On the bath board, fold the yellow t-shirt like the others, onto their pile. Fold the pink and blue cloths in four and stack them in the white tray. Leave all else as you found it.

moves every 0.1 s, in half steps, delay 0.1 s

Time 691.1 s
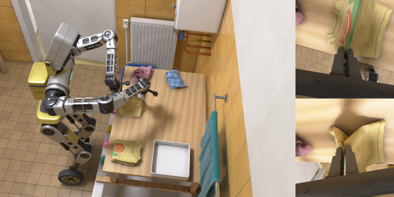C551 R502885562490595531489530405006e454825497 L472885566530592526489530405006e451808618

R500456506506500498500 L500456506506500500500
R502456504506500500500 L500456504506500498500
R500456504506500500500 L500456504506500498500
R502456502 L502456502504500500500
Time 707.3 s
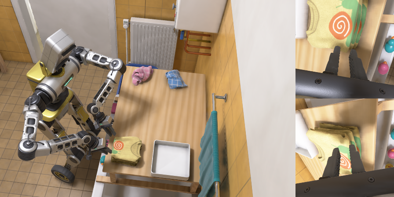C551 R456892461553585503415553499020e366822427 L460892492549583474418554517020e466818564

R478458505481480515500 L482458535532508508500
R482460505481482513500 L484460537530506508500
R488468503483486511500 L488468533524504507500
R492476502488490507500 L494476528518502505500
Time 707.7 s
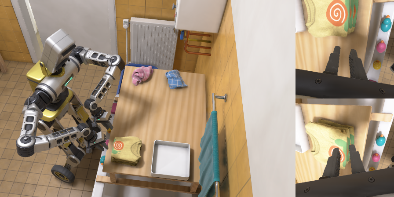C551 R451882462544590496412542479020e367816428 L456882500543590492416543533020e465812565

R496488500494494504500 L499486516
hold
R500500500
hold
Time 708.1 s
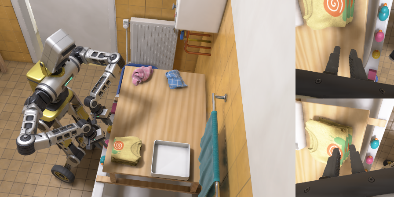C551 R451881462542591495412540475020e367815428 L455881502542591495416541535020e465811566

hold
B500500506
L498500500500502500500 B500500516
L500500500 B500500528
R502500502 L502500502500500500500 B500500538
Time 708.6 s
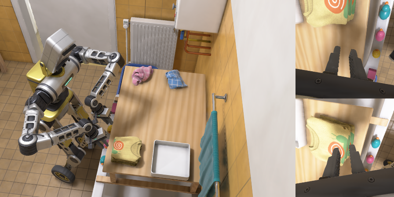C551 R455881466542591497413540472020e373815428 L457881506542591497415541532020e464811570

B500500548
B500500557
B500500565
R500500502 B500500571
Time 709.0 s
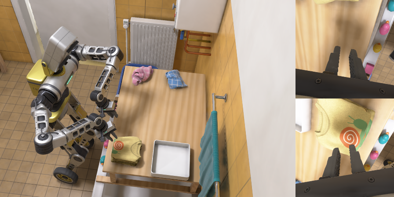C551 R470881484542591505420540456020e394815431 L466881524542591505410541515020e460811586

B500500575
B500500578
B500500580
L500500502 B500500579
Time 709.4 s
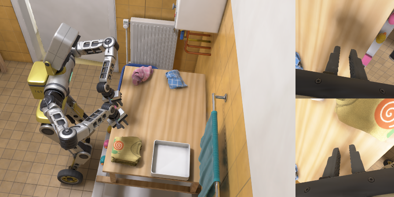C551 R483881507540591513430540440020e422815440 L470881544540591513409541496020e451811606

B500500577
L500500500 B500500573
B500500567
B500500560
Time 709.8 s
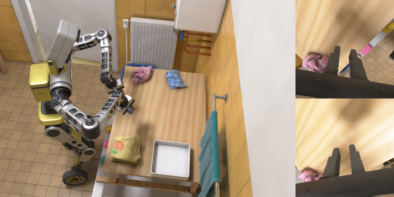C551 R491881533536591522445540426020e446815455 L470881567536591522412541476020e438811623

B500500552
L500500498 B500500543
B500500532
R500500498 B500500521
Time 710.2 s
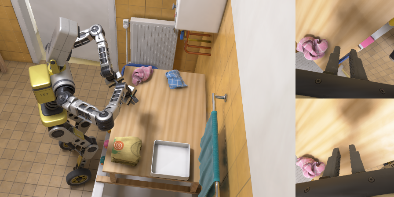C551 R492881549533591526455540420020e459815466 L468881580533591526416541465020e428811632

B500500510
R500500498 L500500498
R500500498
hold
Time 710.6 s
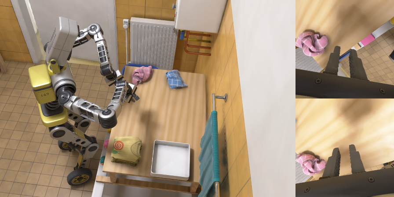C551 R493881551533591527457540419020e460815467 L467881581533591527416541464020e427811632

hold
R500500504498496500510 L503498510502506502510
R499500510496490498500 L507496524504514502500
R499500516494482496500 L510494539504524504500
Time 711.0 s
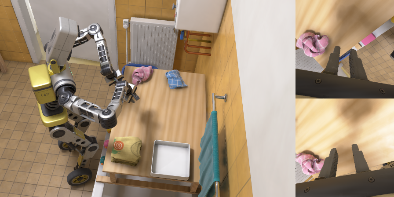C551 R493881552532591527460539417030e460815468 L468880584533590527414541468030e426810634

R499500522492478496500 L511492547506530506500
R501500524492476496500 L513490551506532506500
R501500524492476496500 L515492551506532504500
R499500524492476496500 L515492549506532504500
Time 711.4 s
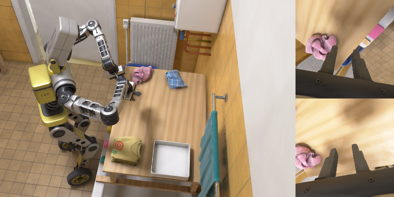C551 R492881557530591527478534409030e463814473 L471878596535591522408538493030e422810645

R501500524492476496500 L513492549508532506500
R501500524492476496500 L513494549508532506500
R501500524492478496500 L515496547508532506500
R500500526490478495500 L515496547508532506500
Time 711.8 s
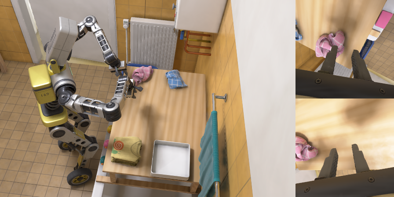C551 R493881562529592527493530405030e465813478 L474877605536591519407534515030e417810653

R500500526490476495500e510488531 L515496547506534506500
R500500526492476496500e508488531 L515496547506534506500
R502500526492476496500 L515496545508532506500
R502500528492476496500 L515496543508532506500
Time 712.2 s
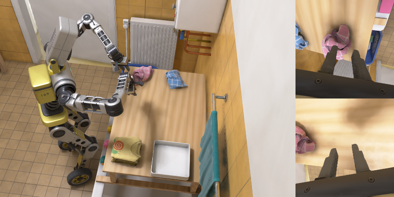C551 R493881567527593526512523403030e468811485 L477876614536592515412528538030e412811660

R502500528492476496500 L516498541506532506500
R502500528492476496500 L515498543506532506500
R502500528492476496500 L516498541508534504500
R500500528492476496500 L516498541508534504500
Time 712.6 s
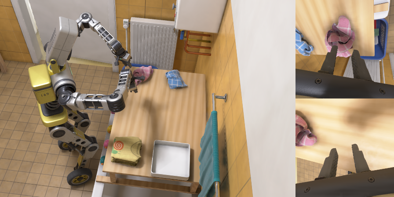C551 R494881574525594525529517406030e469810491 L481876623535593510423522560030e408813664

R502500530492476496500 L516500541508532506500
R504500530494474496500 L516500539506528506500
R502500530496472496500 L516500537504526504500
R502502530496470496500 L516500539504524502500
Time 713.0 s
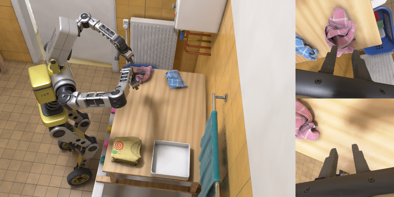C551 R494881580524594525548511413030e471811497 L484876632533594507437517576030e406815667

R504504530496468498500 L516502539504524502500
R504506532498466498500 L518504537504522504500
R504508532498466496500 L518504535504522504500
R504510534498466496500 L516502535504522502500
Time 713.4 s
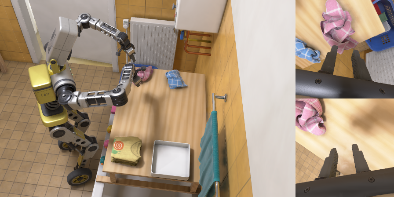C551 R495882587519594528568508427030e472814502 L488876640531595504450513586030e406818668

R504510534498466498500 L516504535504522502500
R504512534498466498500 L518506535504522502500
R506512534498468496500 L518506533504522502500
R506514536498468496500 L518506533504522504500
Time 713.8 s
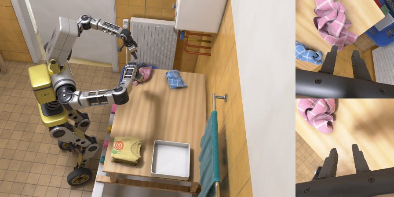C551 R496884594514594531584505446030e474817508 L492877647530595501465510593030e406820668

R506514536496466498500 L518506533504522504500
R506514536496466498500 L518508531504522502500
R504516536498466496500 L518510531504522502500
R506516538498466496500 L518508529504522502500
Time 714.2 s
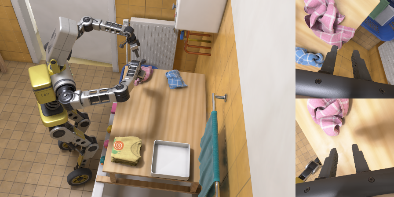C551 R497888603507595531596502471030e474822517 L496879655528596499482507598030e409823666

R506516538498468496500 L518508527504522502500
R504514530498474498500 L515508525502518502500
R503508522498482498500 L509506517502512502500
R503504510500490498500 L506504508502506502500
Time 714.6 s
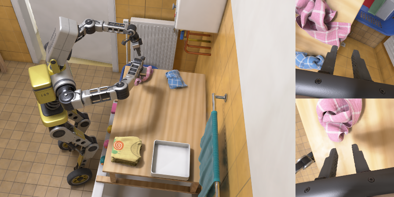C551 R498890609504595530599500487030e473827524 L499881659526597497493505600030e413825663

hold
hold
R500500500
hold
L498498504 B500500499
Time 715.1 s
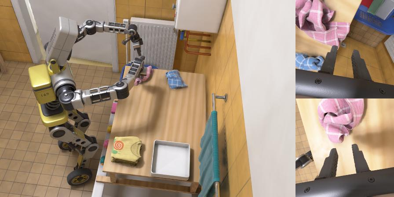C551 R499891609503595531599500489030e473827525 L499881659525597497494505600030e413826662

R502500498 B500500497
R502500494 L496500504 B500500495
R503500490500502500500 L496500506 B500500493
R505500490 L493500510500498500500 B500500490
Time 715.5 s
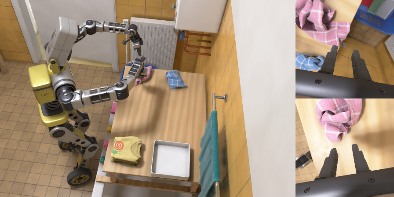C551 R500891606504595531599500487030e473827522 L500881659525597497495505600030e414825663

R504500492500502500500 L489500511500496500500 B500500488
R502500492 L487500515500496500500 B500500487
R502500492500502500500 L485500521500496500500 B500500485
R502500492 L480500525500494500500 B500500483
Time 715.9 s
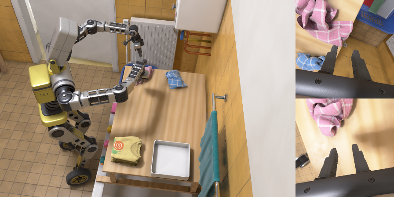C551 R502891599506595531598500482030e472827517 L501881657525597496496505600030e416825664

R502500492500502500500 L478500527500494500500 B500500482
R502500492 L476500529500494500500 B500500481
R502500494500502500500 L474500531500494500500 B500500479
R500500494e500492498 L472500534500492500500e471492524 B500500478
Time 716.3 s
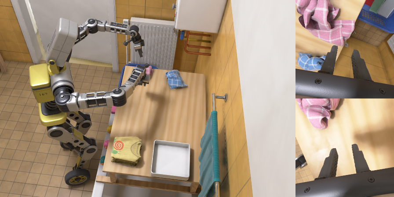C551 R505891589508595530597500474030e470827509 L503881655526597496498504600030e417825666

R500500496 L472500536500492500500e471492524 B500500477
R500498496 L470500538500492500500e466494526 B500500477
R500500496 L468500540500490500500 B500500476
R500500496500502500500 L467500542500490500500 B500500476
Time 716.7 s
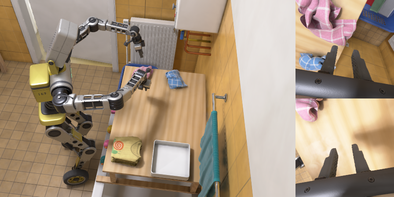C551 R507891579510595530595500468030e466825502 L503881654526597496498504600030e418824668

L465500542500490500500 B500500476
L465500544500490500500 B500500476
L465500544500492500500 B500500476
L467500544500492500500 B500500476
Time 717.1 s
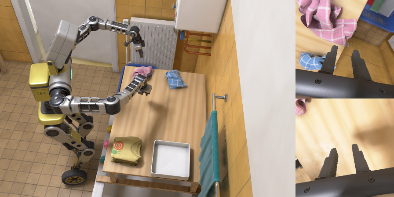C551 R508891568513595529591500460030e462825494 L503881654526596496499504600030e418824671

L467500542500490500500 B500500477
R500500502 L467500542500490502500 B500500478
R500500504 L465500542500490502500 B500500479
R500500504500498502500 L468500540500492500500 B500500480
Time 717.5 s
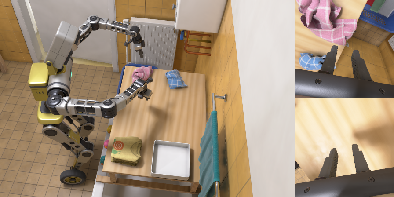C551 R509891559514595528589500454030e457825489 L503881655526597496498504600030e419824673

R500500504 L470500538500492500500 B500500482
R500500506 L472500536500492500500 B500500483
R500500508 L474500535500492500500 B500500485
R500500508500498500500 L476500531500494500500 B500500486
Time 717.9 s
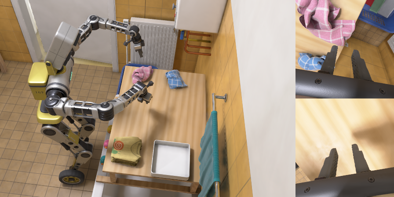C551 R509891554515595527587501451030e454826485 L502881656526597496497505600030e418825675

R500500508 L478500529500494500500 B500500488
R502500508 L480500525500494500500 B500500490
R502500508500498498500 L483500523 B500500492
R499500510 L485500519500496500500 B500500495
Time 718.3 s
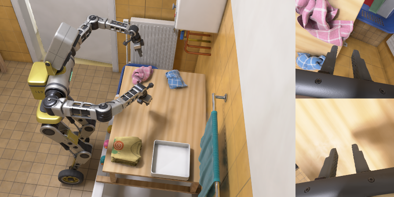C551 R509891551516595527586500449030e452826484 L501881657526597497496505600030e417826676

R499500510500498500500 L487500515 B500500497
R499500510 L491500512500498500500
R500500508500498500500 L494500508500498500500
R502500506500498500500 L496500506
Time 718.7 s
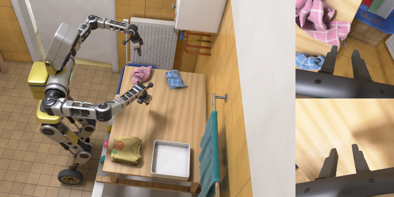C551 R509891552515595527586500450030e452826485 L500881659526596497495505600030e415827677

R502500504 L496500504
hold
hold
L500500500
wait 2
R492500502500498500520 L502500498500494502504
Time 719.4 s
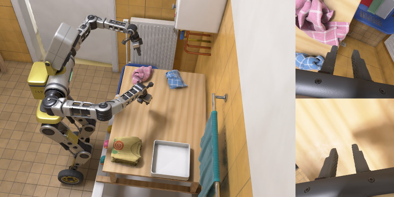C551 R509891553515595527587500450030e452826486 L499881660526596497495505600030e414827678

R482500501502496500500 L504500496498484504500
R472498500504494500500 L504502494496476504500
R466496498504494500500 L506506494496470506500
R462494498504492500500 L506508494496466506500
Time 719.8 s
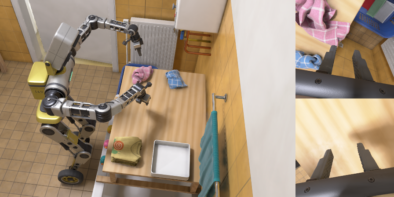C551 R505891553514595529588501453050e451825481 L500881659524597498482506598034e417826676

R464496498504492502500 L506510494496466508500
R466494496504492502500 L506512494496466508500
R466492494504492502500 L506514494496466506500
R469490490504492500500 L506518496496466506500
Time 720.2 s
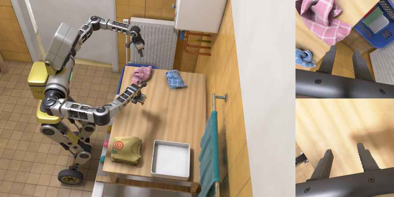C551 R497889553512594533591503458050e450825476 L501883657519598501457508590034e421826674

R471490488504492500500 L504518496496468506500
R473488488506492502500 L504520496496468508500
R475488486506492502500 L504520496496466508500
R477488485504492500500 L504522496496466506500
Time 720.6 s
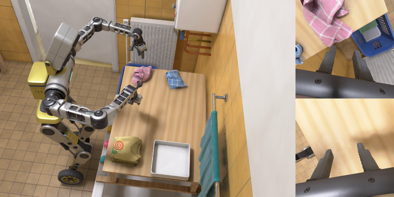C551 R491887550509592537593505464050e447824469 L502887657513599501436507576034e425827671

R477486485504492500500 L504522496496468506500
R477484483504492502500 L502524498494468506500
R481486481504492502500 L502526498496466506500
R483486479506490500500 L504526498496466506500e517500487
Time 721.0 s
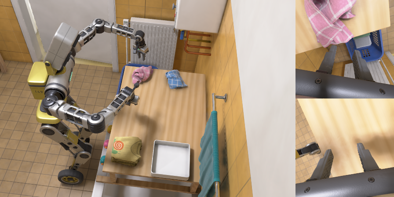C551 R486883546506591540595507470050e444824463 L503893656508600500417506555034e428829669

R483484477506490498500 L502526498496466506500e519500487
R484482469510488495500 L502528500498466506500e515510489
R486480461515486491500 L500534500500466506500e515516489
R487478451517486491500 L502538500500466504500e515514489
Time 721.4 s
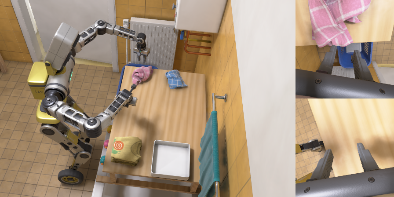C551 R482880541506588546597505478050e438825454 L503899656504600500406503535034e432831666

R487474447515486491500 L500540500500468504500
R489476455512488493500 L500536500500474504500
R492484465508490494500 L500528500500482504500
R497492482 L500514500500490502500
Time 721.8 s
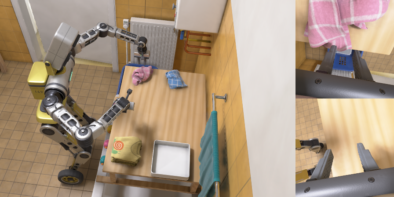C551 R480875531507583556599501487050e429828444 L504906656500600500401500514034e434833664

R500498494502498500500 L500504500
hold
hold
L502500500500494498500
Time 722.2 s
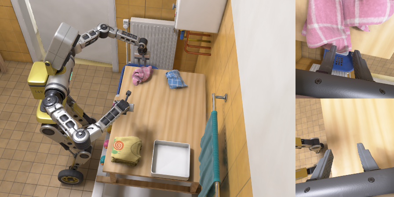C551 R480874529506582557599500489050e429828444 L504908656500600500401500511034e435834664

L504502500500486498500
L506504500500480500500
L508508498500474500500
L506512498500470500500
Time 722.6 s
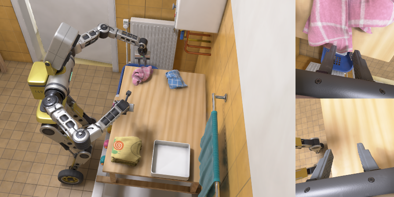C551 R480875529506582557599500489050e429828444 L505908656500600500400500497034e435834663

L504516500500472500500
L504520500500476500500
L502522500500480500500
L500524500500488500500
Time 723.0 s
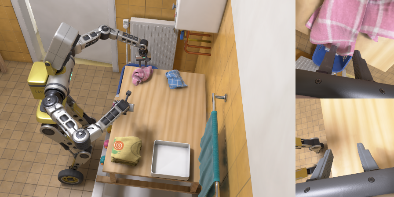C551 R480874529506582557599500489050e429828444 L506912656500600500402500480034e437836662

L500522500
L500512500
hold
L500500500
